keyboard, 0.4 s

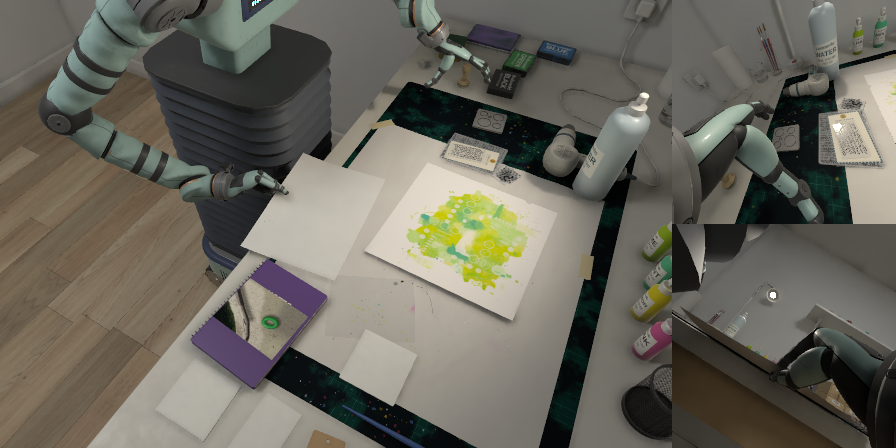R -128 767 713, 87 48 -10, 45 -86 -25, 0, tips 13 32 105, 14 44 106, 5 37 62. L 279 662 949, 5 93 -37, -100 3 -7, 81, tips 13 31 89, 18 -110 90, 4 -111 91. Camera 776, -1 78 63, 100 1 0

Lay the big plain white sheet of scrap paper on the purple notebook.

R> d3 r18 s1 k1 e1 l1 thumb 0 5 -1 index 0 -1 -1
